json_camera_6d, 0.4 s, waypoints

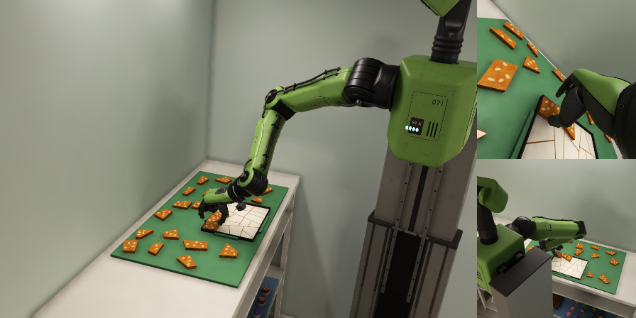R -88 195 1487, -16 79 59, -92 -35 21, 29, tips 12 17 124, 15 79 126, 7 43 68, -10 41 60. Base. Camera 1618, 7 -93 -36
{"arm": {"position": [-0.088, 0.195, 1.487], "rotation": [-0.368, 0.505, -0.781, -0.915, -0.346, 0.208], "gripper": 0.029, "thumb": [0.012, 0.017, 0.124], "index": [0.015, 0.079, 0.126], "middle": [0.007, 0.043, 0.068], "ring": [-0.010, 0.041, 0.060]}, "base": [0.000, 0.000, 0.000]}

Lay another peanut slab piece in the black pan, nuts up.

{"arm": {"position": [-0.081, 0.169, 1.481], "rotation": [-0.353, 0.469, -0.810, -0.910, -0.372, 0.182], "gripper": 0.032, "thumb": [0.014, 0.014, 0.124], "index": [0.015, 0.079, 0.125], "middle": [0.007, 0.043, 0.073], "ring": [-0.010, 0.040, 0.065]}, "base": [0.000, 0.000, 0.000]}
